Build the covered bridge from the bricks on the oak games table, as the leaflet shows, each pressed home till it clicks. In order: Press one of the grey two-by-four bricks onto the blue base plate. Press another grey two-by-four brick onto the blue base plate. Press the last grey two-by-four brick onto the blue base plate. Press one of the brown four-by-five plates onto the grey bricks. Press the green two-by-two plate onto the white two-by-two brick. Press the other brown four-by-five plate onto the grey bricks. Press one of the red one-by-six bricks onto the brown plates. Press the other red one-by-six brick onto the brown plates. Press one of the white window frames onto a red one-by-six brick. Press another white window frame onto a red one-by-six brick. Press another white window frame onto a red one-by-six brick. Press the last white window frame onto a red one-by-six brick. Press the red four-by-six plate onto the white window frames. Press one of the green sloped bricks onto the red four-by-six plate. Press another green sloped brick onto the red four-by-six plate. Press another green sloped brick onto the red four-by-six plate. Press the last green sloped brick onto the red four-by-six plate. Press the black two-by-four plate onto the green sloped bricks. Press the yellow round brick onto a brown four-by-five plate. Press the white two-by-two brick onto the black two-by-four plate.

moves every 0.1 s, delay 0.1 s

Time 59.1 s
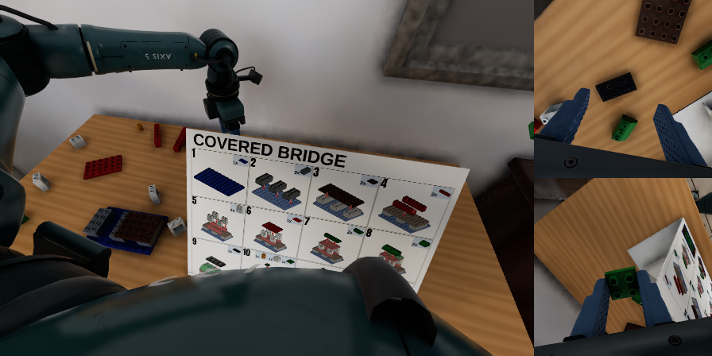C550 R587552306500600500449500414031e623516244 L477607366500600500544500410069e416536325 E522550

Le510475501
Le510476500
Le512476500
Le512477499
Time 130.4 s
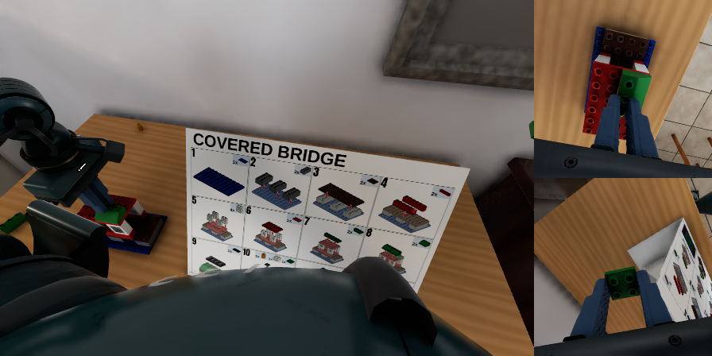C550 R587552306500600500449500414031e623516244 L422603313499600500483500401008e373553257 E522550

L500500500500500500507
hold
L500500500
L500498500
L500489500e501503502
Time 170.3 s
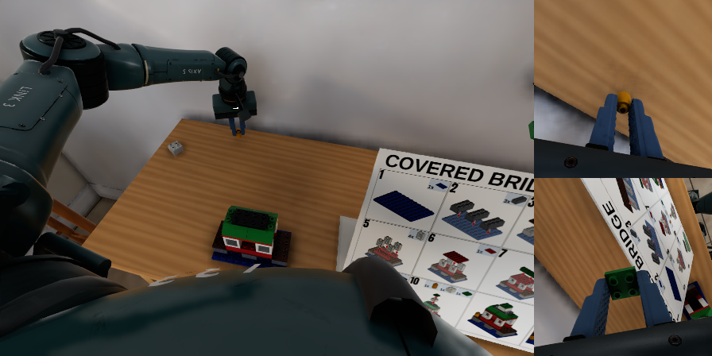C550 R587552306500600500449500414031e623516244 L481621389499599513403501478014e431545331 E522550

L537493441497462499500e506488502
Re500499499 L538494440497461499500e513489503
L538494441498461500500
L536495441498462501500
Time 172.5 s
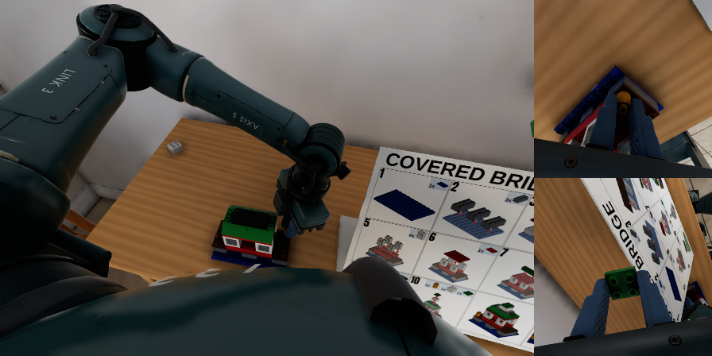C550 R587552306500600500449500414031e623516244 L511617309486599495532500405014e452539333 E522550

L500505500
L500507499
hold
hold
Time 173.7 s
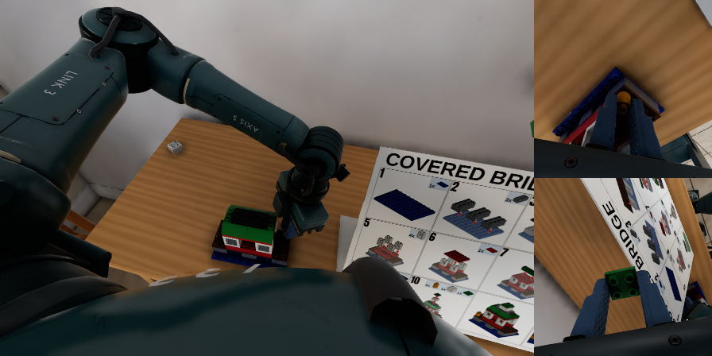C550 R587552306500600500449500414031e623516244 L511618308486599496532500405014e452539333 E522550

L500501500
L501503500
L500505500
L500506500
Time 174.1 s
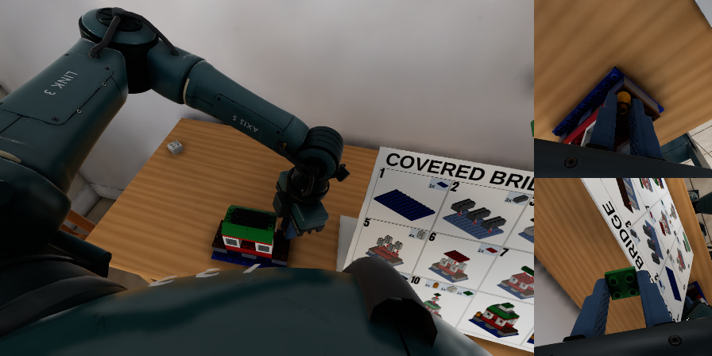C550 R587552307500600500449500414031e623516244 L512618308486599495532500405014e452539333 E522550

L500505501
hold
L500502501
L500501501
hold
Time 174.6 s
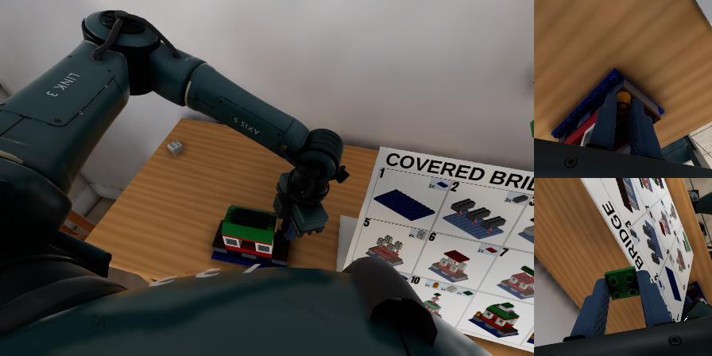C550 R587552307500600500449500414031e623516244 L512619308486599495532500405014e452540333 E522550

hold
L500501500500500500510
L500501500500500500508
hold
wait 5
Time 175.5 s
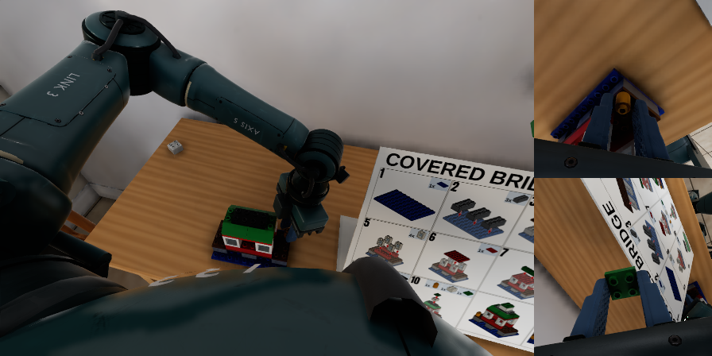C550 R587552306500600500449500414031e623516244 L512620308486599495532500405022e452540333 E522550

L500494501
L500485501
L498479510500499500522
L495480527501497499500
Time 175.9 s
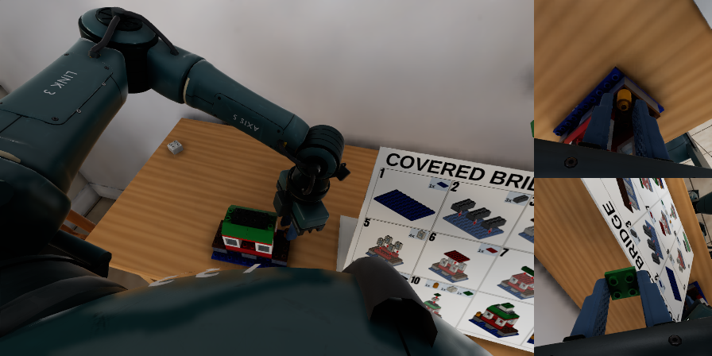C550 R587552306500600500449500414031e623516244 L512617309486599495532500405022e451538333 E522550

L492485545501494499500
L490493558501493498500
L487499563502493498500e479497498
L481502563502493498500
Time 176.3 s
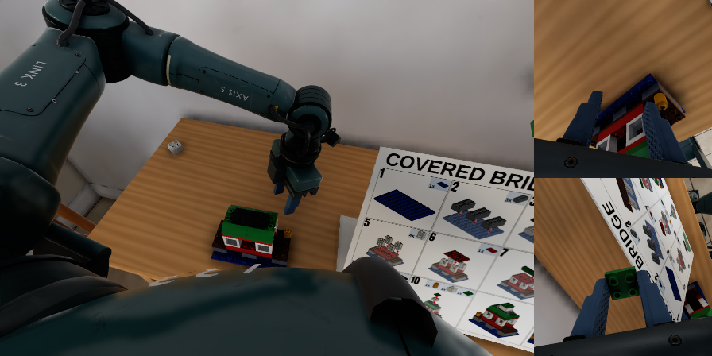C550 R587552307500600500449500414031e623516244 L509610325488599495538500408044e443535333 E522550

L474502558502493498500
L462503553502493498500
L453503543502493498500
L446502535502493498500
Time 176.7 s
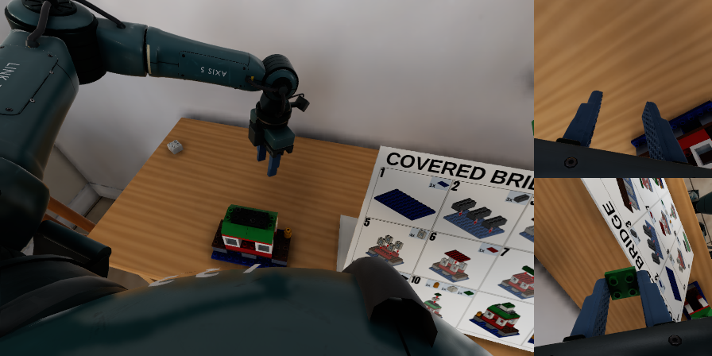C550 R587551306500600500449500414031e623516244 L497611350491600497548501412044e433535331 E522550

L442502530502493498500e459499486
L441502528502493499500
L440502528502492499500
L440503527501492498500
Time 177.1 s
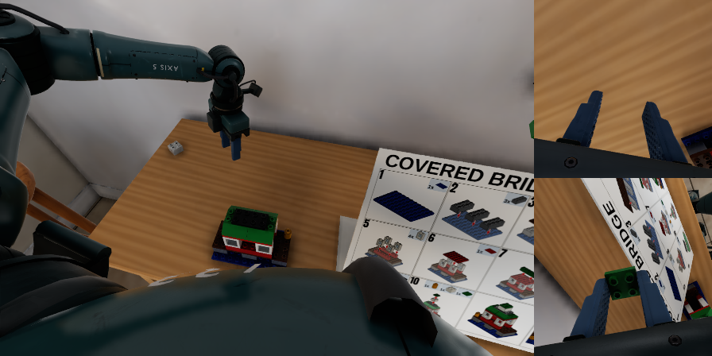C550 R587552307500600500449500414031e623516244 L474613363494600499556502417044e416537326 E522550

L440502528501493498500
L441501528501493498500
L444504526501493498500
L445508525501493498500
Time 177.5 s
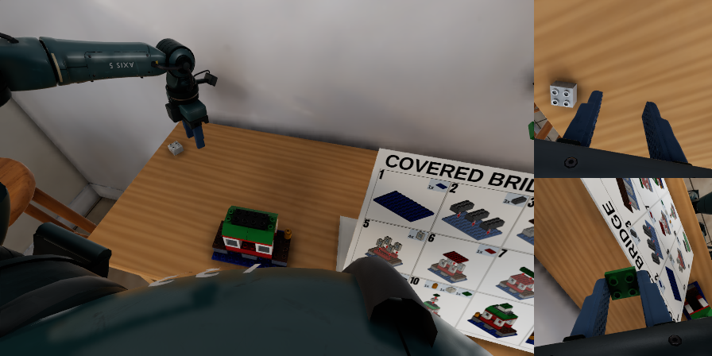C550 R587552306500600500449500414031e623516244 L449614375498600499565501424044e404539319 E522550

L457512520501495499500
L477514511501497500500
L493513504
hold
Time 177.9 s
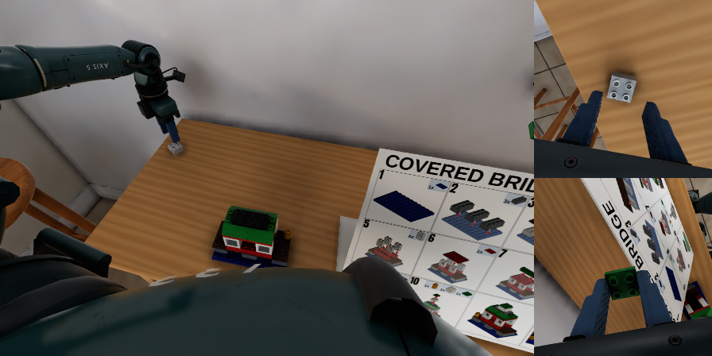C550 R587552306500600500449500414031e623516244 L431618383500600500571500429044e401542317 E522550

hold
L500500500
Le500496500
hold
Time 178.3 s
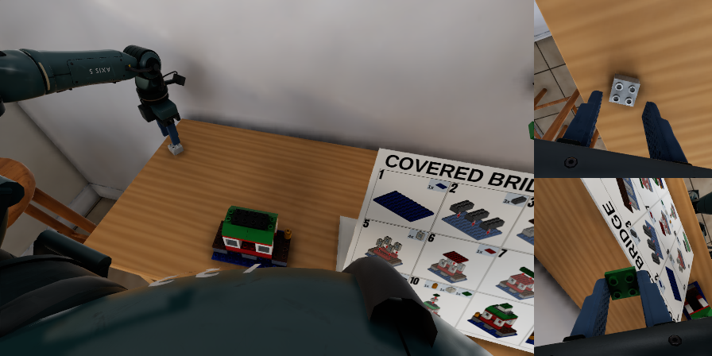C550 R587552306500600500449500414031e623516244 L431620383499600500571501429044e402543317 E522550

hold
hold
L501511500500501499500
L502522500499501499500
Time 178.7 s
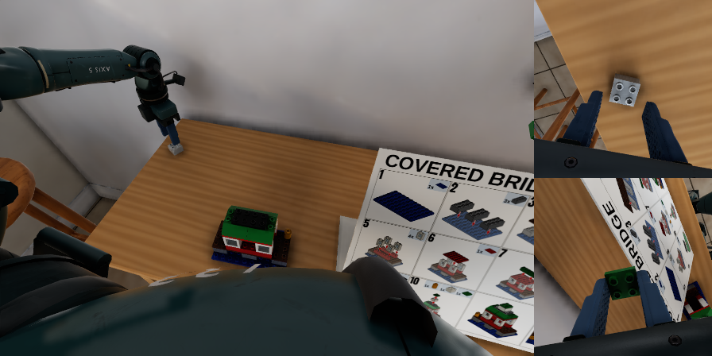C550 R587552306500600500449500414031e623516244 L431620383499600501571501429044e402541317 E522550

L501524500499501500500
L501517501500501500460
L500509500500500500460
L500503500500500500462
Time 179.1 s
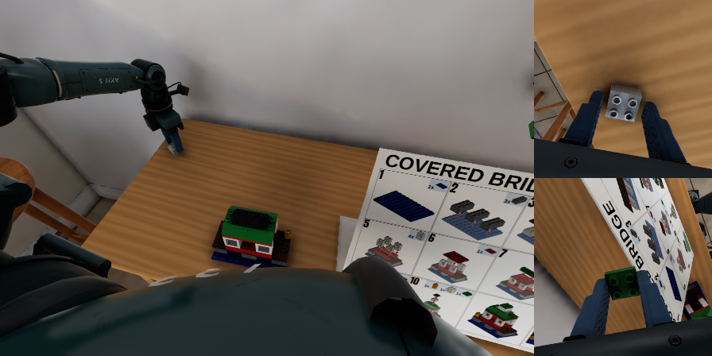C550 R587552306500600500449500414031e623516244 L431628383500600500570500428038e404545319 E522550

hold
L500499500
L503489496500498500500
L508478489500496500500
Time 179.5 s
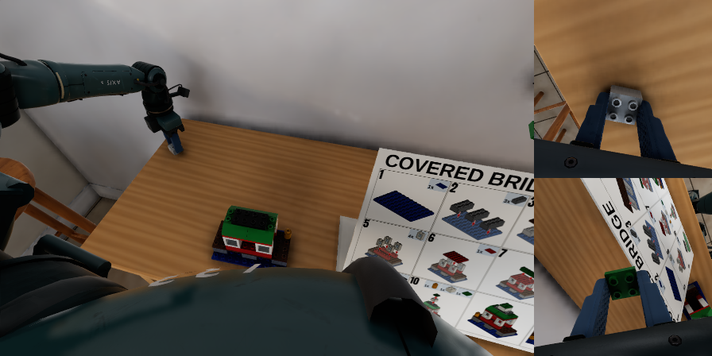C550 R587552306500600500449500414031e623516244 L431629383500600500570500428030e404545319 E522550

L520472475500494500500
L530473463500491500500
L536476455500490500500
L537479453499490500500
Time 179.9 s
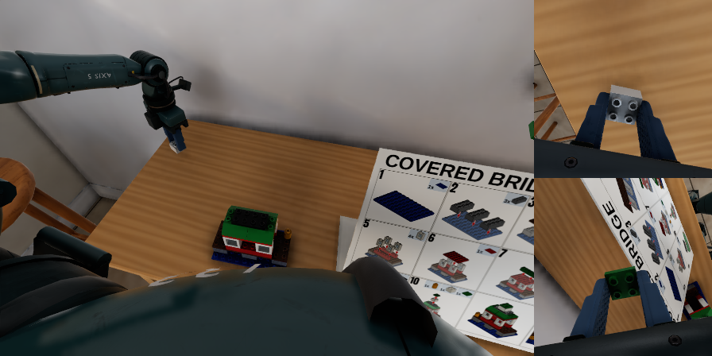C550 R587552306500600500449500414031e623516244 L439619373500600500576500435030e398541314 E522550

L538480452499490500500e493491493
L538480452499489500500
L538480452499489500500
L538481452499489500500
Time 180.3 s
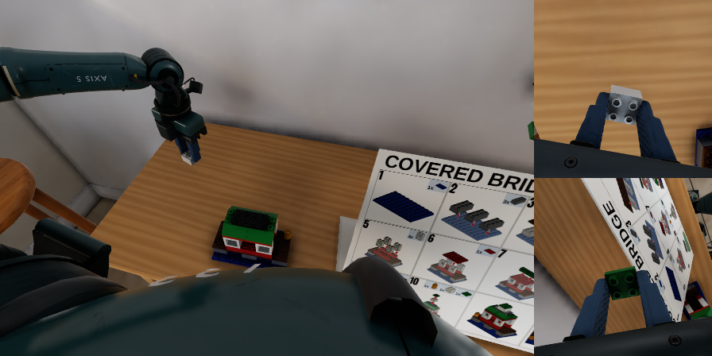C550 R587553307500600500449500414031e623516244 L454610354500600501585500447030e395538311 E522550

L539480452499490500500
L539480452499490500500e515490513
L538480452499489500500e521487516
L538480452499489500500e528486519
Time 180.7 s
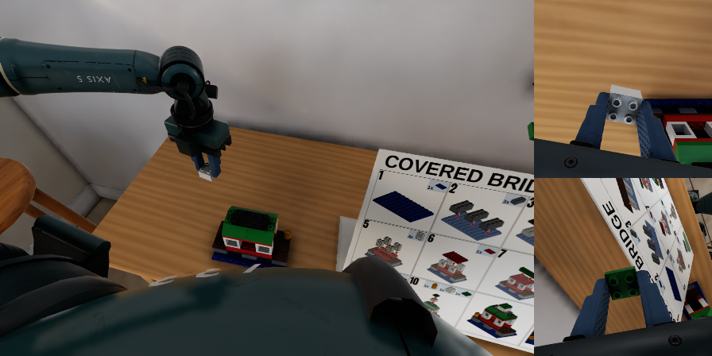C550 R587553306500600500449500414031e623516244 L471602334500600500592500460030e399535314 E522550

L539481451499489500500e533484521
L537484454500490500500
L531492462500491500500
L524500471499493499500
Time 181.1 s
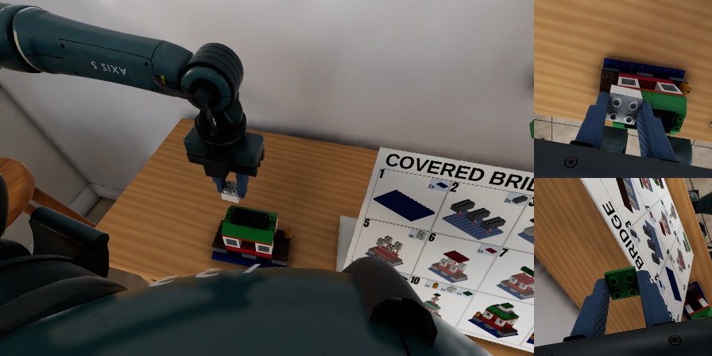C550 R587552306500600500449500414031e623516244 L486593314500600500597501474030e413528323 E522550

L513507484
L504509494
L500506499
hold
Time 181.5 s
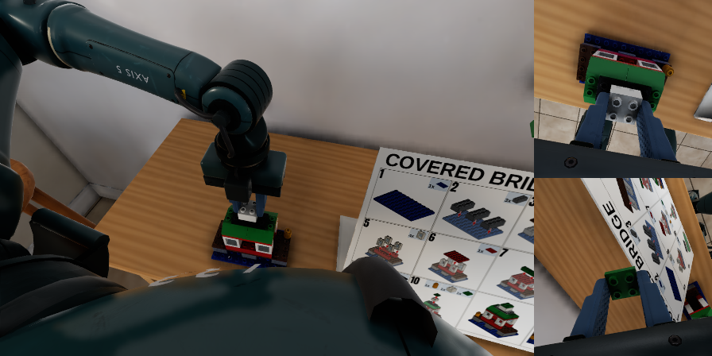C550 R587552307500600500449500414031e623516244 L493595306500600499598500480030e421527327 E522550

hold
L500503500
L500505500
L500506500
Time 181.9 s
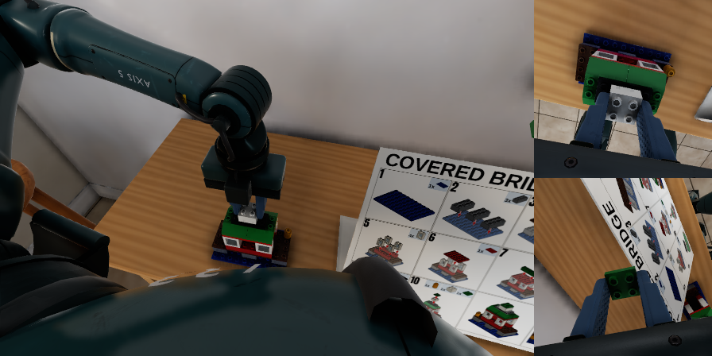C550 R587552306500600500449500414031e623516244 L493596306500600499598499480030e421528327 E522550

L500506500
L500507500
L500508500
L500509500
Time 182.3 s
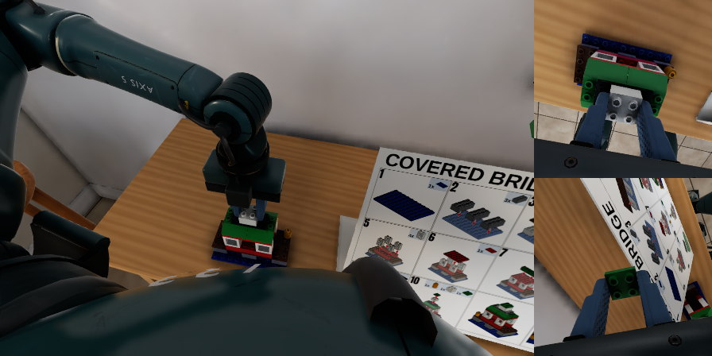C550 R587552307500600500449500414031e623516244 L493598306501600500598499480030e422529327 E522550

L500506500
L500504500
L500502500
L500501500
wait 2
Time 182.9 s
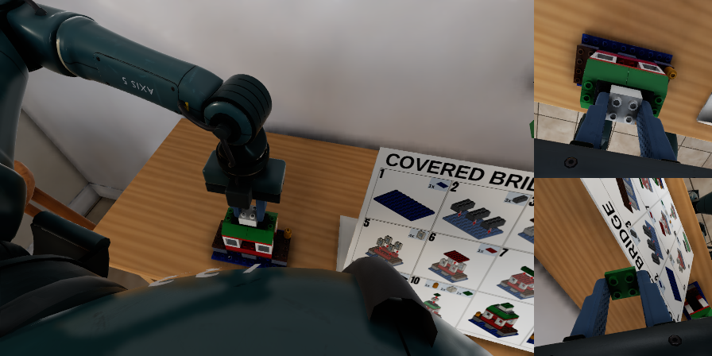C550 R587552306500600500449500414031e623516244 L493598306501600500598499480030e422529327 E522550

L500501500500500500510
L500501500500500500508
hold
hold
R491504496500499500500 L500495500
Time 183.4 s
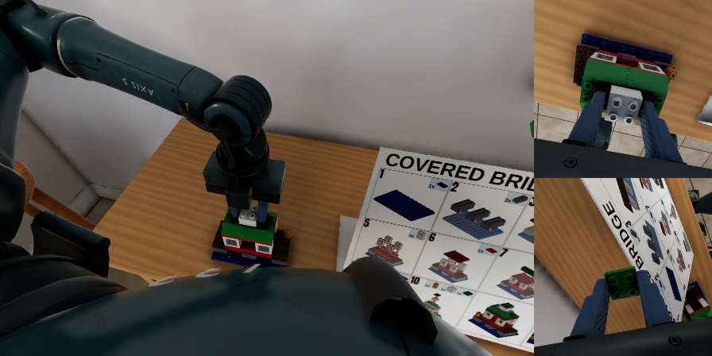C550 R587552306500600500449500414031e623516244 L493598306501600500598499480038e422529327 E522550

R475510490500497500500 L500486500
R458516484500496500500 L492478504500500500540
R447521479500495500500 L479475510500500500540
R441523480500494500500 L464478518500500500536e454497476
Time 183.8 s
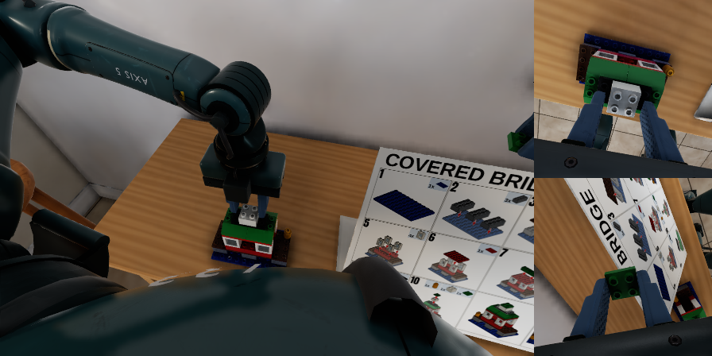C550 R577556303501600500452501412031e622516245 L492593307500600500598499480044e419527326 E522550

R439524485500494500500 L453484523e444502466
R436525491499494500500 L446489527
R437525499499494500500 L444491527
R437524505500494501500 L443491528
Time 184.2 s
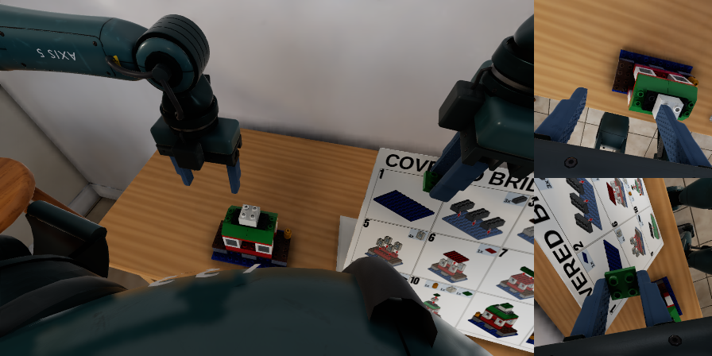C550 R552566297501600501459501409031e615515257 L474586315501600500598499480079e398529313 E522550

R438524510500494501500e455501543 L444491528
R438524512500494500500 L444491528
R438524513501494500500 L443491529
R438525513501494501500 L449493525
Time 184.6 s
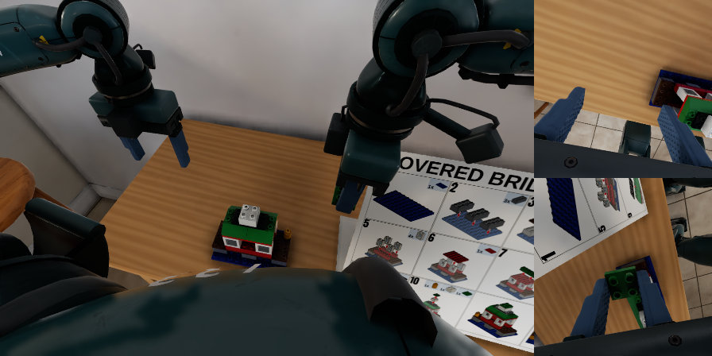C550 R526576300502600500468500405031e596516276 L450582327501600500598499480080e382537294 E522550

R437525514500494501500 L458494521
R445524513500494500500 L474496514
R455523511501495500500 L488498507
R471520507
